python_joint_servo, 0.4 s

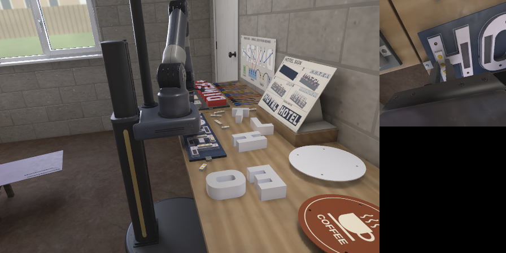R joints -71 47 116 1 17 69, 164 299 36, 0 0 -100, 1 -100 0, 15. Torso joints 565. Base. Camera 0 -1132 540, 10 92 -38, 99 -14 -7
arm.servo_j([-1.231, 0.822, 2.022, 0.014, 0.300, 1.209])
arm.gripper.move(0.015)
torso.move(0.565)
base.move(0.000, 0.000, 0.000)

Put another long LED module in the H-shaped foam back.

arm.servo_j([-1.231, 0.829, 2.020, 0.011, 0.294, 1.212])
arm.gripper.move(0.008)
